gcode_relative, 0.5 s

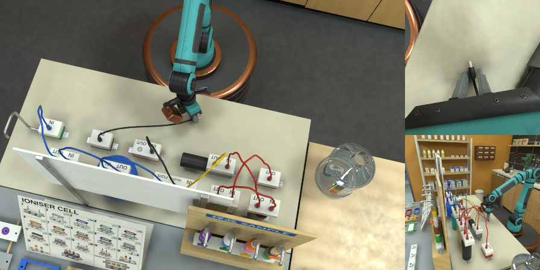R 493 185 800, 12 31 -94, 55 77 32, 21. Base. Camera 1116 418 2494, -32 -10 -94, -43 90 5

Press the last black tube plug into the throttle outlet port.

G91 G1 X0.5 Y0.1 Z-0.2 A0.0 B0.1 C0.0 S0.4
